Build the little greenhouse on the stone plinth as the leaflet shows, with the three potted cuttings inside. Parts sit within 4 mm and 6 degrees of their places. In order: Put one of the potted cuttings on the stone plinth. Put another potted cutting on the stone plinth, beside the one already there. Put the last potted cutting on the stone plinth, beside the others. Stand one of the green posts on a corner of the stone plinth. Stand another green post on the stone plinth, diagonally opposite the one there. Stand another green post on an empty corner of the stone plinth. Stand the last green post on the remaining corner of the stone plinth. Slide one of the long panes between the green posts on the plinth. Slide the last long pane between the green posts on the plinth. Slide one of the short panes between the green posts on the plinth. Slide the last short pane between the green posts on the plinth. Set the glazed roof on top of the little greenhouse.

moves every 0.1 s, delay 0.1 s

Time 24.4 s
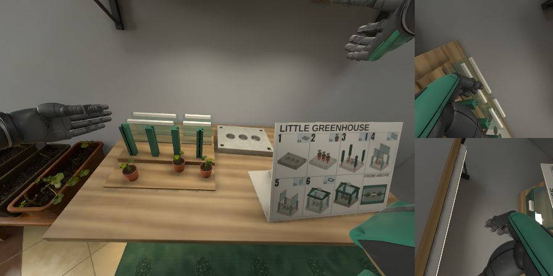C538 R571490338476495597589538524096t515488623i521606624m504606625r487607622l472604602e624522251 L438542328586504551547456423096t515512623i521394624m504394625r487393622l472396602e383567213 E479530

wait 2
Li501500500r500511501l500502501
Li502500500m501500500r500542494l502524507
Lm502500500r502564467l506554496
Lr503551448l507561468
Li501500500l504538454
Lr501504479l502511463
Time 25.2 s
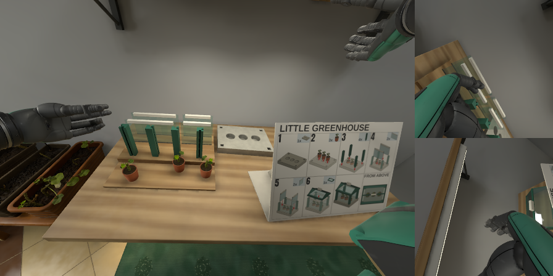C538 R571490338476495597589538524096t515488623i521606624m504606625r487607622l472604602e624522251 L438542328586504551547456423096t515512623i523394624m506394625r490460581l478458587e383567213 E479530

Ll500500483
Lr500500495l501500494
R500497499e500496498 L500497500l500500498
R501491498e500487493 L500490499r500500498e500491499
R501483498e501476490 L501482498501500500500r500499499e501482498
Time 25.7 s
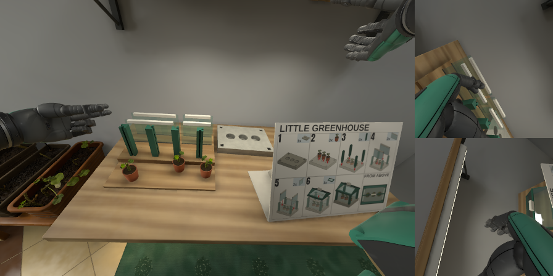C538 R571489338476495597589538525096t515488623i521606624m504606625r487607622l472604602e624520250 L438542328586504551547456423096t515512623i524395624m506394625r490460567l479461560e383566213 E479530

R501476497501500500500e501471492 L501476498e502476498
R501472498e501470496 L500471498e502474499
R500476499e501473498 L500475499e503476499
R499478501e501474499 L500479501e503477499
R499479501e501475498 L500481501e503477499
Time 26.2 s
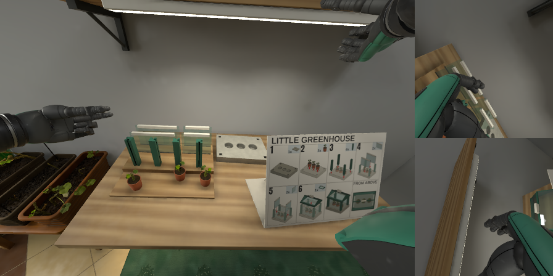C535 R569489342476494597589538525096t515488623i521606624m504606625r487607622l472604602e623518254 L436541333586503551547457423096t515512623i524395624m506394625r490460566l479461560e382566217 E479530

R500480501e501476498 L500480500e502477498
R500481500e501476498 L500481500e502478498
R500481500e501476499 L500481500e503478499
R500480501e501475499 L499480501e503477499
R499480501e500473498 L499480501e502476499
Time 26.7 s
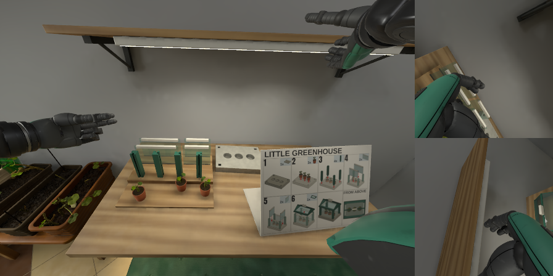C533 R567491347475494597589538525096t515488623i521606624m504606625r487607622l472604602e621517257 L435543337586503551547457423096t515512623i524395624m506394625r490460566l479461560e382567220 E479530

R499482501499500500500e500474497 L500483501499500500500e502478498
R499488501e501476495 L500489500e502481497
Re501485495 Le501489497
R500500501
L500502501
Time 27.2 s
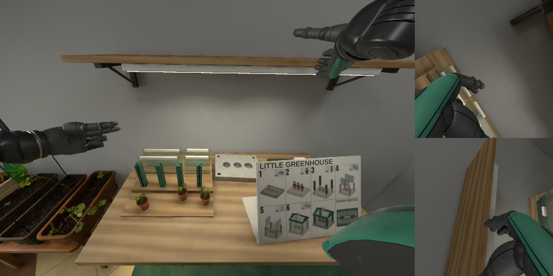C531 R566495351475495597589538525096t515488623i521606624m504606625r487607622l472604602e621518258 L434547340586504551547457423096t515512623i524395624m506394625r490460566l479461560e382569222 E479530

hold
hold
hold
B500498496
B499495488
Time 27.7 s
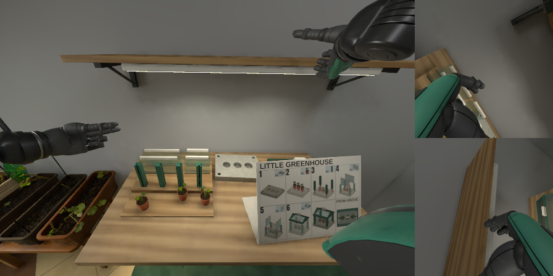C532 R566494351475495597589538525096t515488623i521606624m504606625r487607622l472604602e621518258 L434547340586504551547456423096t515512623i524395624m506394625r490460566l479461560e382569222 E479530

B498491478
B497487469
B496484460
B496481452
B495478445
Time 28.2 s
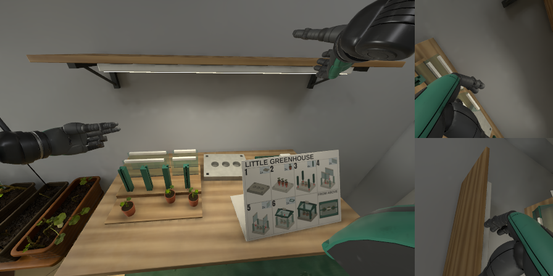C532 R566494351475495597589538525096t515488623i521606624m504606625r487607622l472604602e623518256 L434547340586504551547456423096t515512623i524395624m506394625r490460566l479461560e383569224 E479530

B494475439
B493472433
B493470427
B492469423
B491468419
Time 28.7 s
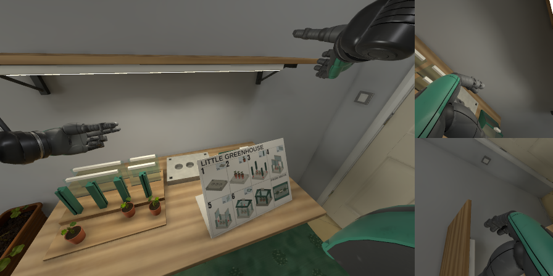C532 R566494351475495597589538525096t515488623i521606624m504606625r487607622l472604602e623518255 L434547340586504551547456423096t515512623i524395624m506394625r490460566l479461560e384569225 E479530

B491466417
B491466416
B491466416
B491466416
B492467418
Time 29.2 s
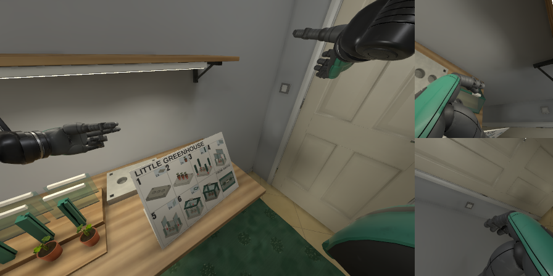C532 R566494351475495597589538525096t515488623i521606624m504606625r487607622l472604602e623518254 L434547340586504551547456423096t515512623i524395624m506394625r490460566l479461560e384569225 E479530

B492468421
B493470425
B493471429
B494474435
B494476441
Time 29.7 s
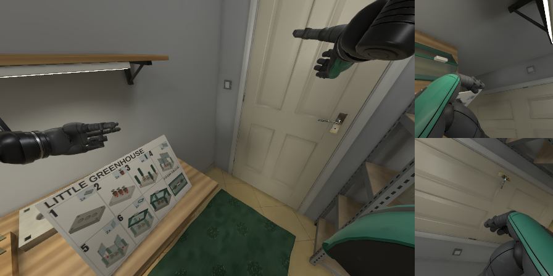C532 R566494351475495597589538525096t515488623i521606624m504606625r487607622l472604602e623518255 L434546340586504551547456423096t515512623i524395624m506394625r490460566l479461560e383569224 E479530

B495479448
B496482456
B497485464
B498489473
B499493482
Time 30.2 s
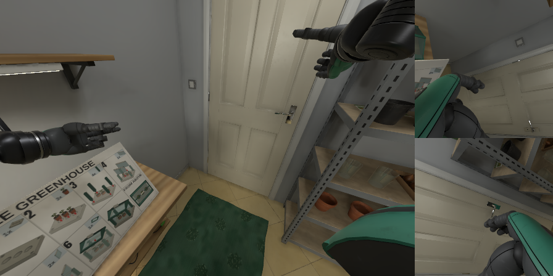C532 R566494351475495597589538525096t515488623i521606624m504606625r487607622l472604602e621518257 L434546340586504551547456423096t515512623i524395624m506394625r490460566l479461560e382569223 E479530

B499497491
hold
hold
hold
hold
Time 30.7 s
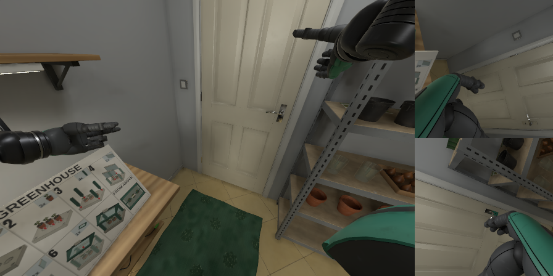C532 R566494351475495597589538525096t515488623i521606624m504606625r487607622l472604602e621518258 L434546340586504551547456423096t515512623i524395624m506394625r490460566l479461560e382569222 E479530

hold
E503500
E518501
E545503
E578506
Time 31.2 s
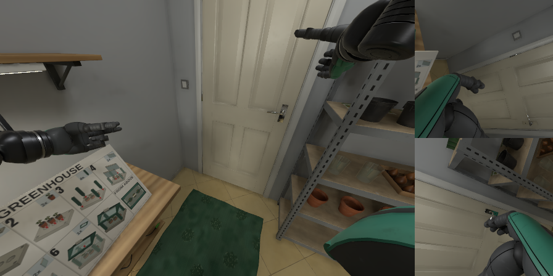C532 R570494348479495598590538522096t515488623i521606624m504606625r487607622l472604602e622517254 L438546342588504548545456422096t515512623i524395624m506394625r490460566l479461560e382569226 E481530

E609508
E634510
E651511
E659512
E657512
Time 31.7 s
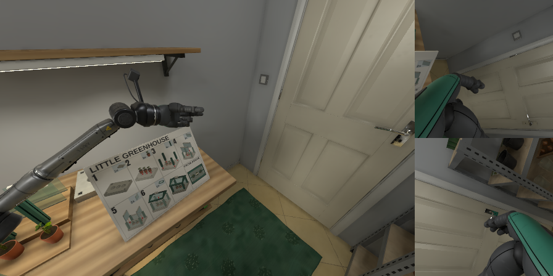C534 R628493284540495592586538465096t515488623i521606624m504606625r487607622l472604602e614516178 L517545357599504488490456410096t515512623i524395624m506394625r490460566l479461560e403568295 E517532

E645511
E623509
E593507
E558504
hold
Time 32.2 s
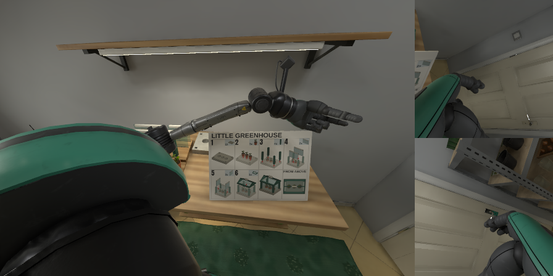C536 R635492191589495546544538419096t515488623i521606624m504606625r487607622l472604602e557516117 L595545318569504428436456437096t515512623i524395624m506394625r490460566l479461560e468567341 E556535

hold
hold
hold
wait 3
L499499500499500500500
L498498500497500499500
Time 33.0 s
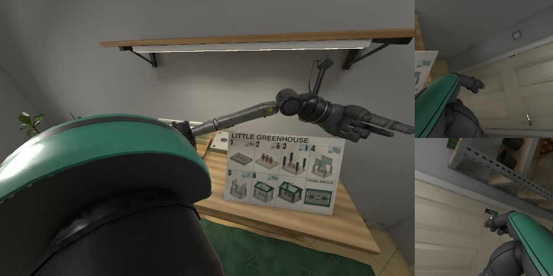C536 R632492182592495540539538416096t515488623i521606624m504606625r487607622l472604602e549516114 L600544311564503423432456441096t515512623i524395624m506394625r490460566l479461560e475567343 E560535

L496496499493500499500
L493493499489500498500
L491489499485500497500
L488487500481501497500
L485483502476501496500
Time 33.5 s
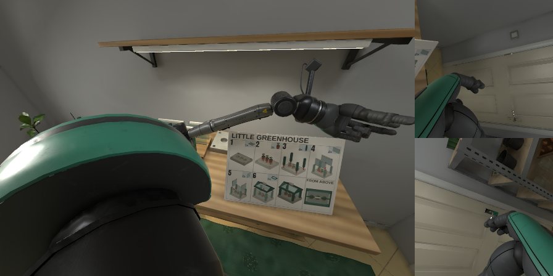C536 R632492182592495540539538416096t515488623i521606624m504606625r487607622l472604602e549516114 L596539311564484425430446452096t515512623i524395624m506394625r490460566l479461560e471568343 E560535

L483481505472500495500
L481479508468500496500
L479477514462500497500
L478476522453500498500
L478478531444501500500
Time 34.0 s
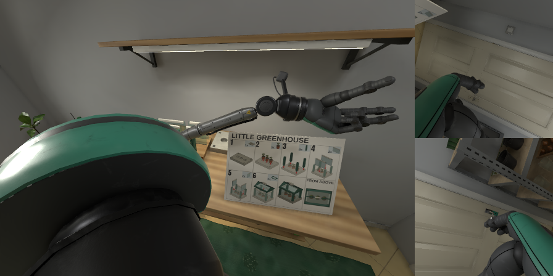C536 R632492182592495540539538416096t515488623i521606624m504606625r487607622l472604602e549516114 L586526319563439452428431493096t515512623i524395624m506394625r490460566l479461560e460572340 E560535

L477482539437503501500
L477488546433505501500
L475494550430507500500
L473500551429508499500
L470506551428509497500
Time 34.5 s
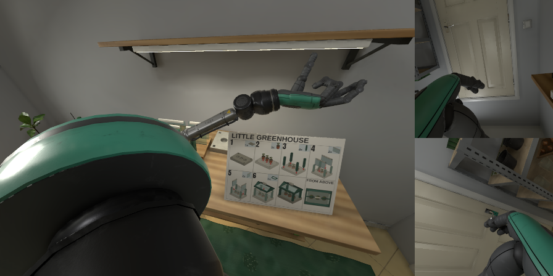C536 R632492182592495540539538416096t515488623i521606624m504606625r487607622l472604602e549516114 L573521346566433535434471569096t515512623i524395624m506394625r490460566l479461560e449576333 E560535

L468510549428510494500
L466514546427510492500
L465517540428510489500
L466520531430510487500
L468522522433510485500
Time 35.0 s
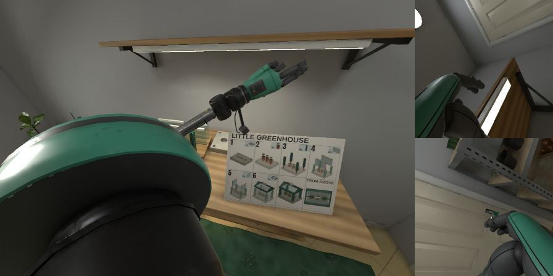C536 R632492182592495540539538416096t515488623i521606624m504606625r487607622l472604602e549516114 L556531370573503568451572550096t515512623i524395624m506394625r490460566l479461560e435577325 E560535

L471523514438509484500
L474523509442508484500
L476522505445508484500
L477520503448507484500
L477518501451505485500
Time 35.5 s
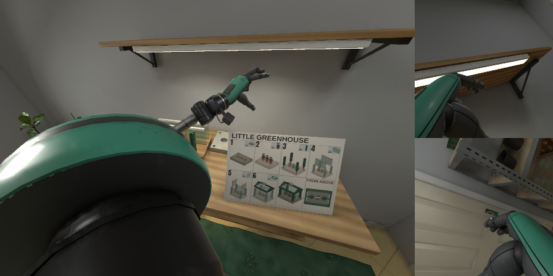C536 R632492182592495540539538416096t515488623i521606624m504606625r487607622l472604602e549516114 L543544373588536531477589460096t515512623i524395624m506394625r490460566l479461560e425578314 E560535

L478516499455504486500
L480514498459503487500
L482511498463503488500
L484509498467502489500
L486508497472501490500
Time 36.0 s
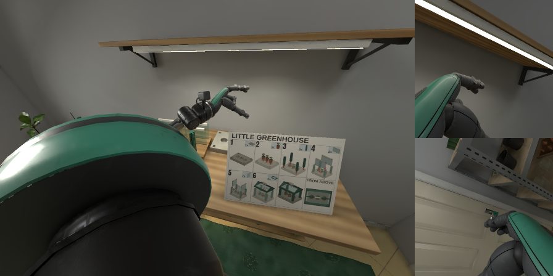C536 R632492182592495540539538416096t515488623i521606624m504606625r487607622l472604602e549516114 L533551371596526501489543410096t515512623i524395624m506394625r490460566l479461560e417576304 E560535

L488506497476501492500e492495489
L491505498481501494500e491492493
L493503498485500495500e494493495
L495502499489500496500e496497495
L497501499494500498500
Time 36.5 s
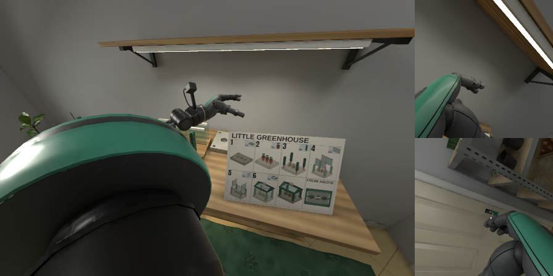C536 R632492182592495540539538416096t515488623i521606624m504606625r487607622l472604602e549516114 L528553370599514494492512401096t515512623i524395624m506394625r490460566l479461560e414573300 E560535

hold
hold
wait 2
Ri501500500r500492501l500499501
Ri502500500m501500500r500462496l502480507
Rm502500500r502437471l505448498
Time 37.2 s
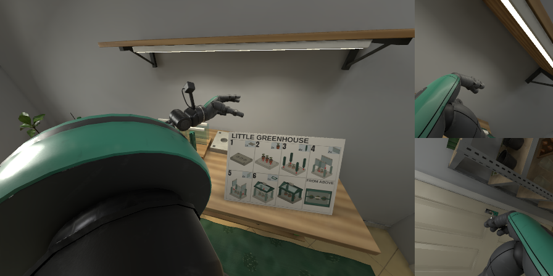C536 R632492182592495540539538416096t515488623i522605624m504606625r487593623l472599605e549516114 L528553370599514493492510401096t515512623i524395624m506394625r490460566l479461560e414574300 E560535

Ri502500500m502500500r502446450l507437471
Rr502473451l505458452
Rr501495473l502486464
Rl500501482
Rr500501497l500501496
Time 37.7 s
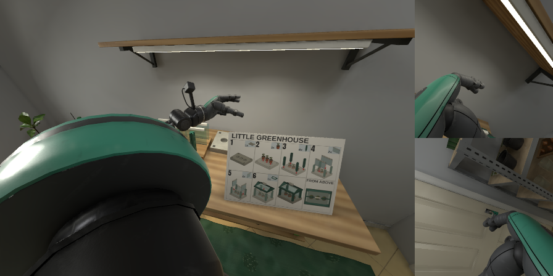C536 R632492182592495540539538416096t515488623i524605624m506606625r490540568l478538563e549516114 L528553370599514493492510401096t515512623i524395624m506394625r490460566l479461560e414574300 E560535

Rr500500498l500501497
R502503503502499502500r500500499l501500498
R504509507506496504500 L500500500
R507516512510493507500
R509521518514491510500e508508501
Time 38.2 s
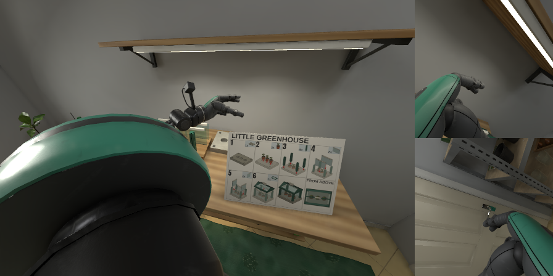C536 R633496185590496544541547422096t515488623i524605624m506606625r490540566l479539560e551518114 L528553370599514493492510401096t515512623i524395624m506394625r490460566l479461560e414574300 E560535

R510526524518489514500e512509503
R508530531523487518500e515513503
R505532539528485521500
R501533546532484524500
R496531553535484528500
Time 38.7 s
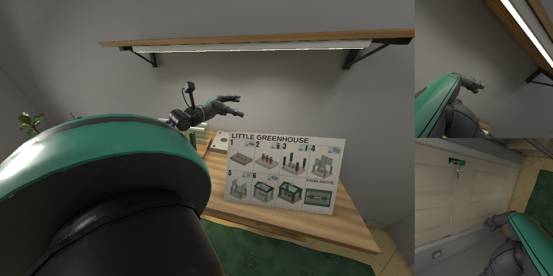C536 R637512204577499564533587462096t515488623i524605624m506606625r490540566l479539560e560525116 L528553370599514493492510401096t515512623i524395624m506394625r490460566l479461560e414574300 E560535

R490526559538484533500
R485520563540485537500
R480512564542486541500
R477503564543487546500e527521519
R476494561542488551500e526518523
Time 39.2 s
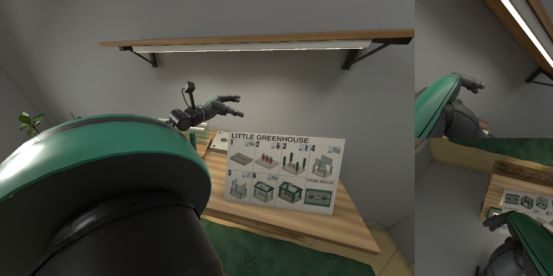C536 R628521237561491578467588535096t515488623i524605624m506606625r490540566l479539560e574537124 L528553370599514493492510401096t515512623i524395624m506394625r490460566l479461560e414574300 E560535

R478486558539489555500e527517527
R483484555536491559500e527518531
R489482553532492562500e526517534
R495485550528493564500e524515537
R501489549523494565500e522513538
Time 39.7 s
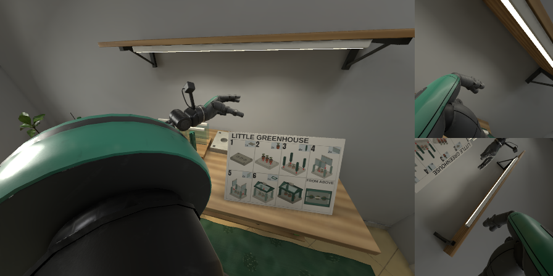C536 R621513266554502584417482554096t515488623i524605624m506606625r490540566l479539560e588545140 L528553370599514494492510401096t515512623i524395624m506394625r490460566l479461560e414574300 E560535

R505497549517494565500e520512540
R506505550512495564500e517510541
R506514551508497563500e514508541
R504523551504498560500
R501531550499499556500
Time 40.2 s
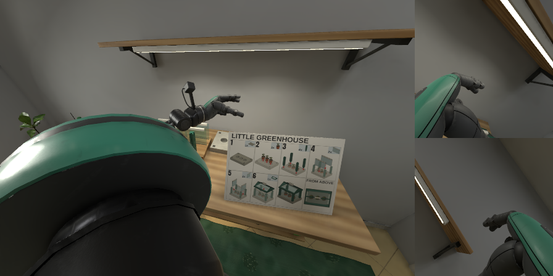C536 R623519292526532591486408537096t515488623i524605624m506606625r490540566l479539560e597549162 L528553370599514494492510401096t515512623i524395624m506394625r490460566l479461560e414574300 E560535

R497536547496499551500
R492539543494501547500e504503534
R488541538492502542500e503501532
R486541533490502537500e501500529
R485537527490502532500e500499525
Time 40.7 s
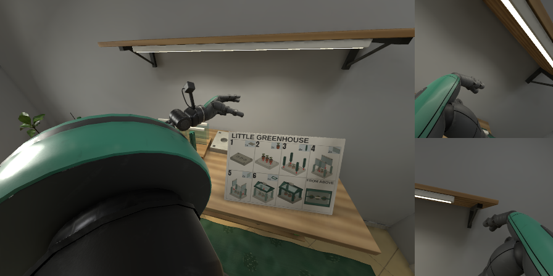C536 R618540314491549587558432545096t515488623i524605624m506606625r490540566l479539560e600549179 L528553370599514494492510401096t515512623i524395624m506394625r490460566l479461560e414574299 E560535

R484532522490502526500e500497522
R486528517491502521500e500497518
R488522512493502516500e499498514
R491515508495502510500e499498509
R495509504497501506500
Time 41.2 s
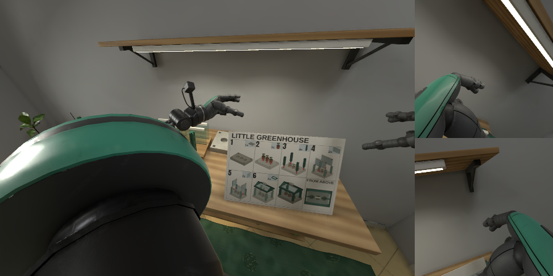C536 R611554323475554580579463549096t515488623i524605624m506606625r490540566l479539560e600549188 L528553370599514493492510401096t515512623i524395624m506394625r490460566l479461560e414574299 E560535

R498504501
hold
hold
hold
R495499509496499502500t500505501i500492501m500495500 L489493501499499502500t500495501i500508501m500505500e499501494
R489498519493498505500t500510501i500486501m500489500 L475486503499497503500t500490501i500514501m500511500e499507485
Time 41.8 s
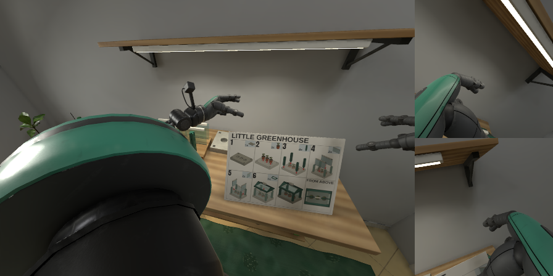C536 R609555324473556578580468551096t515489623i524603625m506605625r490540566l479539560e599547190 L526552370599515494493510401096t515511623i524397625m506395625r490460566l479461560e414574299 E560535

R482496530490497507500t500511501i500486501m500488500 L461486506498495505500t500489501i500514501m500512500e499509478
R480496537487497508500t500513500i500490500m500488500 L451491508497494506500t500488500i500504500m500512500e501512475
R479494539486496509500t500505500i500496500m500495500 L447501507497494507500t500495500i500503500m500505500e499508470
R479496537487497509500t500506500i500498500m500495500 L448512506497493507500t500499500i500499500m501500500e503512468
R483496529490497507500t500504500i500499500m500498500 L450521505498493507500t500492501i500505500m500503500r500500499l500500499e508515469
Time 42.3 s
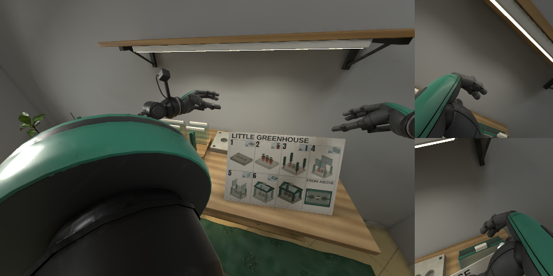C536 R599554342459566563579492560072t515503624i524588626m506591625r490540566l479539560e594534212 L502551374597526504503505400074t515498624i524409626m506409625r490460566l479461560e414579284 E560535

R488498520493498505500t500513500i499495500m500494500r500501498l500501498 L453528505498494506500t500498500i500501500m500502500l501500500
R495499510t500502500i499500500m500499500r500501500l500501500 L454530505497495506500t500493500i500502500m500504500l500500499
R498498503499500501500t500498500i500501500m500499500l500500501 L454530506497494506500t500502500i500499500m501500500l500500501
Rr500500501l500499501 L454530506497494507500t500502500m500499500
L454530506497494507500m500499500r500500501
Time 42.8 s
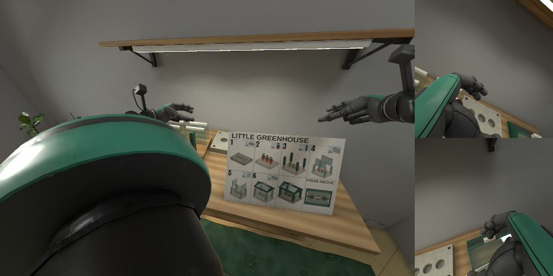C536 R595553348454567558578501562065t515507624i523587626m506587625r490541566l479539560e589533220 L477566378592537513513501401068t515494625i524411626m507411625r490460566l478461560e416582271 E560535

L454530506498494506500
L454530506498494506500
L454530506497494507500
L454530506497494507500
L454530506498494507500
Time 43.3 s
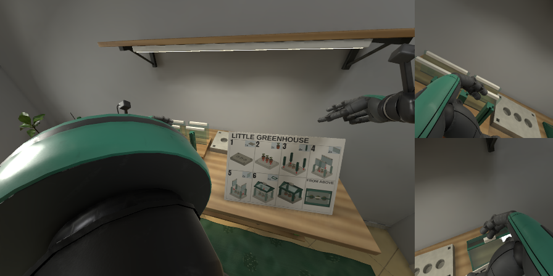C536 R596553348454567558578500562066t515506624i524587626m506587625r490540566l478539560e589533220 L452583381585548521524499403070t515495625i524411626m506410625r490460566l478461560e417582266 E560535

L454530506498493506500
L454530506497493506500
L454530506497494507500
L454530506497494507500e495495506
R500500500 L454530506497494507500
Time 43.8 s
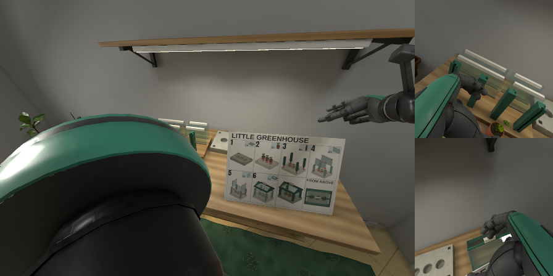C536 R596553348454567558578500562066t515506624i524587626m506587625r490540566l478539560e589533220 L427599385576558528535499406070t515495625i524411626m506410625r490460566l478461560e416582267 E560535

L455530506498493507500
L455529507498493507500
L456530507497494507500
L461529507498494506500
L478525507499496504500
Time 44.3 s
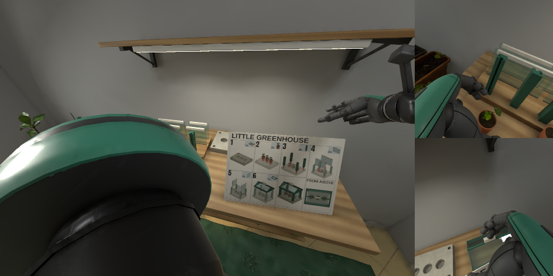C536 R596553348454567558578500562066t515506624i524587626m506587625r490540566l478539560e589533220 L403615389566568533545499411070t515495625i524411626m506410625r490460566l478461560e415582274 E560535

L495520508499498503500
L503512505
hold
L501500500500499500500
L500499500
